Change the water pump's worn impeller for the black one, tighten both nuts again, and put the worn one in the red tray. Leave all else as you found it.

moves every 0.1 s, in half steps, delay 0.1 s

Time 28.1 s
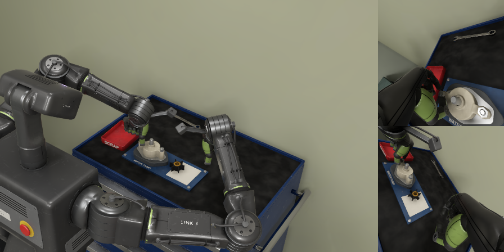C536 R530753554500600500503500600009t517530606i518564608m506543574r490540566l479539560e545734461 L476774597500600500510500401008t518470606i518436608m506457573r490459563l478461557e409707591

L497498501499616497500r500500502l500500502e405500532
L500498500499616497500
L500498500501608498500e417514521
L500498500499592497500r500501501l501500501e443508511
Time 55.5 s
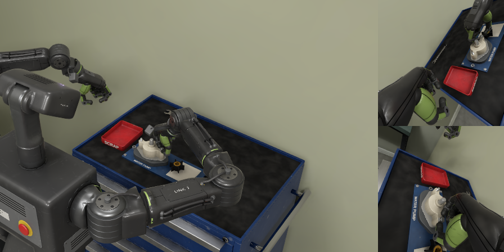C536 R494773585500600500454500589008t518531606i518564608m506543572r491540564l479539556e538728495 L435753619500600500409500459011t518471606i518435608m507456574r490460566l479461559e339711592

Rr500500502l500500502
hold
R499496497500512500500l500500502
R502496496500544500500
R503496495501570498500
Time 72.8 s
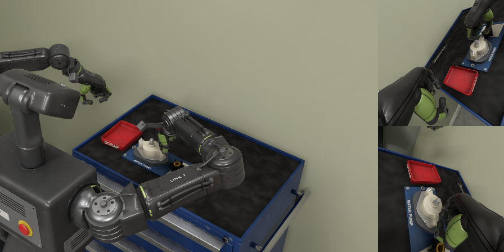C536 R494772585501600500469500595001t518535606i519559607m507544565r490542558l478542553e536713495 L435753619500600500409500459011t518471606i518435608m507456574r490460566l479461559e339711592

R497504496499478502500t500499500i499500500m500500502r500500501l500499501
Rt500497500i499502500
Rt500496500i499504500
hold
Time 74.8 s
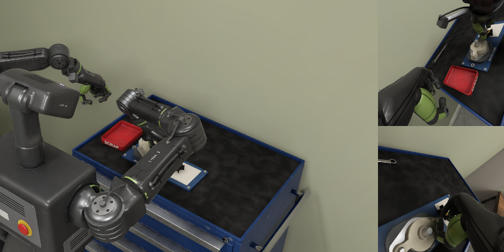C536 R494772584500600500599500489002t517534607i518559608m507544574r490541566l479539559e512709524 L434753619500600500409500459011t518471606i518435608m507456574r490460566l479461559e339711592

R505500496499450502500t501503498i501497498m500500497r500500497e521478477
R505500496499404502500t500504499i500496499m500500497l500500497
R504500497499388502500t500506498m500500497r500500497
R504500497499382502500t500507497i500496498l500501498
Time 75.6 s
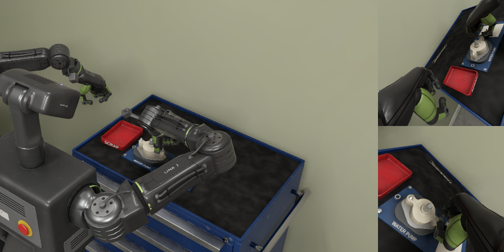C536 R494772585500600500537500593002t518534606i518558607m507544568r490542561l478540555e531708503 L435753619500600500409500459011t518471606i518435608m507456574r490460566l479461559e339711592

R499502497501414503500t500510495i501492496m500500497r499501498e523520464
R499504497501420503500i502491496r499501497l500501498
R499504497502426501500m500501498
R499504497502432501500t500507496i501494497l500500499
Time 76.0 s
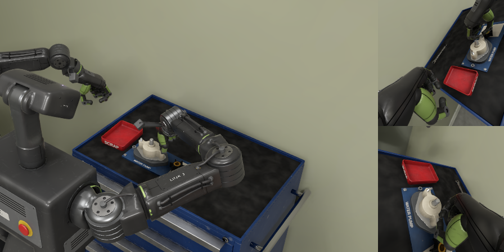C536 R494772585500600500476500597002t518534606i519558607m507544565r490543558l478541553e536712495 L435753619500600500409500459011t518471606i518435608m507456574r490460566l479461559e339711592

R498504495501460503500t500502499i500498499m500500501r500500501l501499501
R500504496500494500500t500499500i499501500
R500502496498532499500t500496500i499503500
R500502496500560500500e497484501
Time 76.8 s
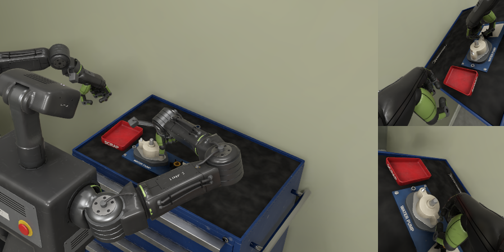C536 R494772585500600500512500599007t518531606i518562607m507544566r490542559l479540553e535712497 L435753619500600500409500459011t518471606i518435608m507456574r490460566l479461559e339711592

R499498497501602498500m500500502r500499501
R497496496501614498500m500499504r500500502l500500502e440484582
R497496496501616498500m500499505
R497496496501616498500t500505500i500496501m499500506r500498505l501499504
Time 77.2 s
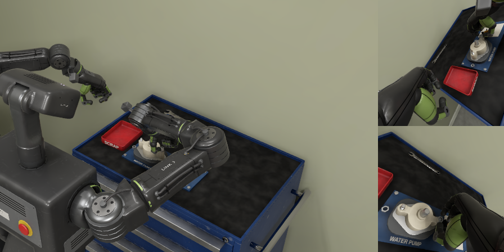C536 R494772584500600500579500561007t518531606i518562607m507543570r490542561l478540556e527709510 L435753619500600500409500459011t518471606i518435608m507456574r490460566l479461559e339711592

R498498495500616500500e429512573
R496500494498602499500e430496558
R498498495498560499500t500500499i500499499
R502498496499506502500t501502498i501498498m500500499r500500499l500500499
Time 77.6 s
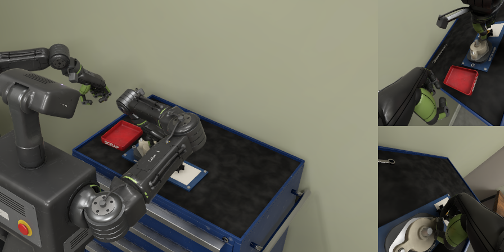C536 R494772584501600500599499488002t517534606i518559608m506543574r490540566l479539559e512709524 L435753619500600500409500459011t518471606i518435608m507456574r490460566l479461559e339711592

R504500497499444502500t501503498i501496498m500500497r500501498l500500498e527484473
R504498497499400502500i501496498r500500497
R504498497499386502500t500505498i500496498m500500497r500500497l500501498
R504500497501382503500t500506497i501495498m500500497r500501497l500501498
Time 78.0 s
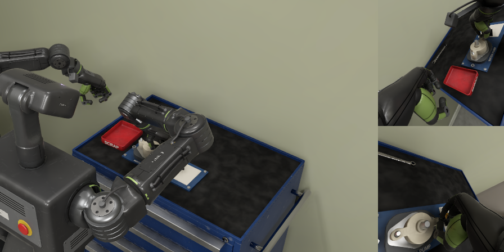C536 R494772584500600500594500535002t518534606i519558607m506543571r490540563l479539557e517706519 L435753619500600500409500459011t518471606i518435608m507456574r490460566l479461559e339711592

R501502498501382503500t500507497r500501498
R501502498499386502500t500508497i501494498m500500497r500501498l501500498
R499502497499398502500t500508496i501493497r500501498e544518437
R499502497501408503500t500509496m500501498r500501498l500501498
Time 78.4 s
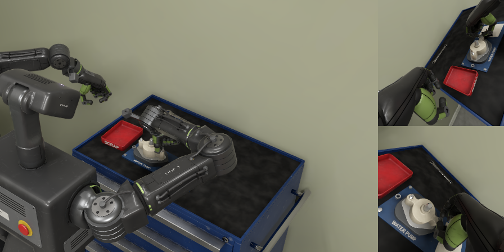C536 R494772585500600499535501594002t518534606i519558607m506544568r490541561l479540555e531709503 L435753619500600500409500459011t518471606i518435608m507456574r490460566l479461559e339711592

R499504497501414503500t500509495i501492496m500501498r500501498l500501498
R497504496501420503500t500510495i501491496m500500497r500501498
R497504496501424503500m500500497r500501497l500501498
R497502496502438501500t500506497i501494498m500500499r500500499l500500499
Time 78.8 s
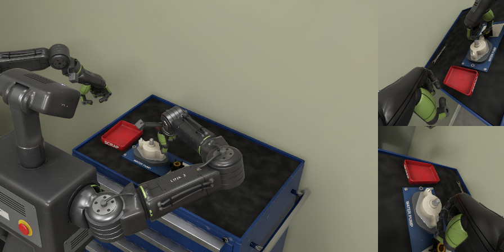C536 R494772585500600500474500596002t518534606i518558607m506544565r490542558l478541553e537713495 L435753619500600500409500459011t518471606i518435608m507456574r490460566l479461559e339711592

R498504495502466501500t500501500i500499500m500500501r500500501l500500501
R500504496500502500500t500498500i500502500m500500502e498498504
R503502495500540500500t501496502i500504500e496474500
R503500495500564500500t501496501i500503500
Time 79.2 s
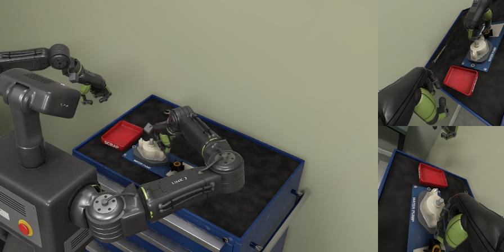C536 R494772585500600500461500592003t518534606i518559607m506544566r490542559l478541553e537717495 L435753619500600500409500459011t518471606i518435608m507456574r490460566l479461559e339711592

R502498496500574500500t500498500
R502498496500580500500
R502498496500584500500
R499496497501590498500
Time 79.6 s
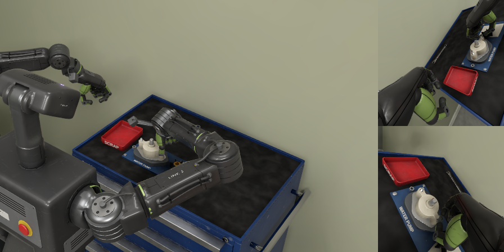C536 R495772584500600499516501599007t518531607i518562607m506544566r490543559l478541554e535710497 L435753619500600500409500459011t518471606i518435608m507456574r490460566l479461559e339711592

R497496496501602498500m500500502r500499501l500499501
R497496496501610498500i500501500m500499505r500500502l501498503
R497496496501612498500m500500506r500500502l501499503e434496581
R496498494500614500500m500500505r500500502l501499504
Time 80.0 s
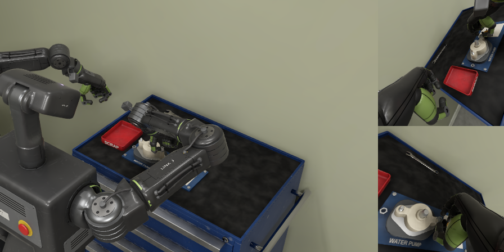C536 R494772584500600500581500559007t518531606i518562607m506543569r490542560l478540555e526708510 L435753619500600500409500459011t518471606i518435608m507456574r490460566l479461559e339711592

R496498494500614500500m500500503r500500502e429512573
R496498494498588499500m500500502l500500502
R497498496498542499500r500500502l500500502
Rm500500501
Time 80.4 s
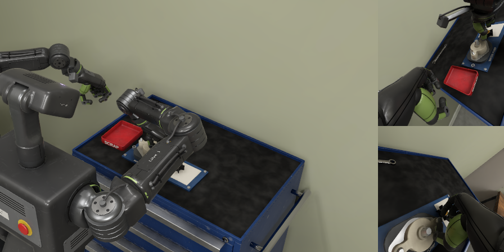C536 R494772584500600500600500492007t518531606i518563607m506544573r490542563l479539559e512709524 L435753620500600500409500459011t518471606i518435608m507456574r490460566l479461559e339711592

R500498496i499500500r500500502
Rr500499501
R499500497500512500500e490500506
R497506496500532500500r500499501e474494516
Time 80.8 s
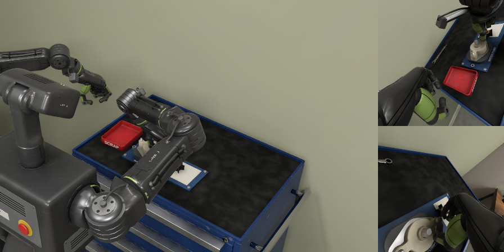C536 R494772584500600500599500490007t518531606i518563607m506543574r490542565l479539560e512710524 L435753619500600500409500459011t518471606i518435608m507456574r490460566l479461559e339711592

R497508496500532500500t500505500i501496500r500499501
R499504497500516500500
R502502496i501495500
R502500496t500497500i500495500
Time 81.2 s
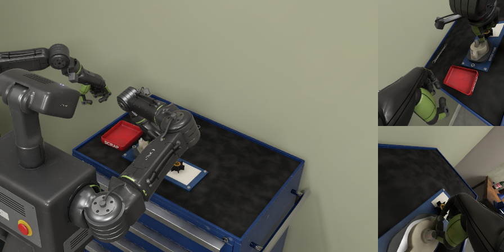C536 R493774584500600500596500472002t518534607i519560608m506543574r490540566l479539560e508709527 L434753620500600500409500459011t518471606i518435608m507456574r490460566l479461559e339711592

Rt500499499i500499499l500500499
Rt500502498i500498498m500500498r500500498l500500498
R501500498502478501500t500505498m500500497r500500497l501500497
R503498499502442501500t500503499m500500497
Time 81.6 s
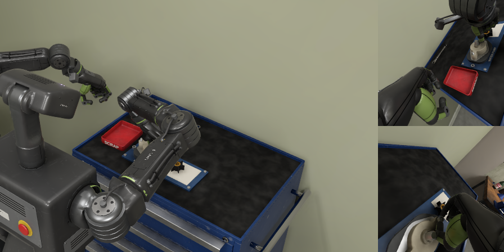C536 R494774584500600500597500474003t518533606i518559607m506543573r490540565l479539559e508710527 L435753619500600500409500459011t518471606i518435608m507456574r490460566l479461559e339711592

R504496497499416502500t500503499i500497499m500500497r500500497l501500497e544474458
R505496496499408502500m500500497r500500497
R505496498502406501500t500504499m500500497l500500498
R504496500502406501500t500504498i500496498m500500497r500500497l500500498e557496437
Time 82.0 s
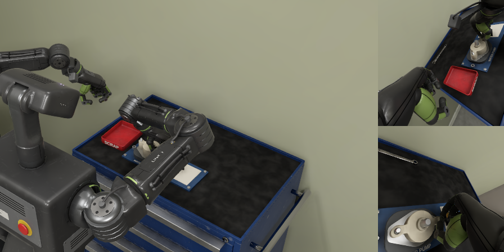C536 R494774584500600500593501536002t518534606i518559607m506544569r491540561l479539555e517705519 L435753619500600500409500459011t518471606i518435608m507456574r490460566l479461559e339711592

R503496499499406502500t500505498m500500497l500500498
R503498499499408502500i501495498m500500497r500501497l500501498e551508436
R503498499501408503500m500500497l500501498
R501498498501408503500r499501498
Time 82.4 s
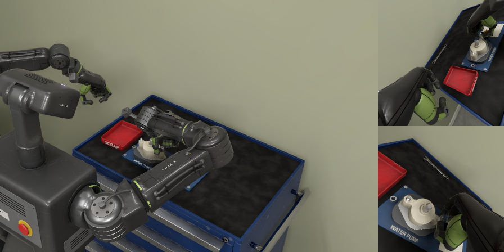C536 R495773584500600499547501588001t518535606i518559607m506544565r491541558l479540553e529706505 L435753619500600500409500459011t518471606i518435608m507456574r490460566l479461559e339711592

R501498498502428501500m500501498r499501499l500501499e525514461
R501496498502464501500
R501494498501490503500
Rm500501499r500501499l500501499
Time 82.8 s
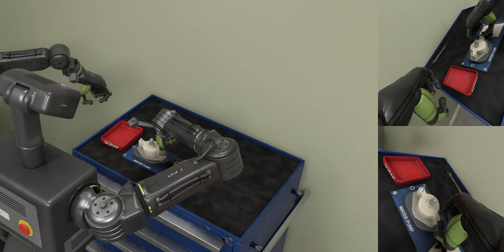C536 R495773585500600500507500600001t518535606i518559607m506544563r490542557l478541552e534708497 L435753619500600500409500459011t518471606i518435608m507456574r490460566l479461559e339711592

hold
hold
hold
R501492498
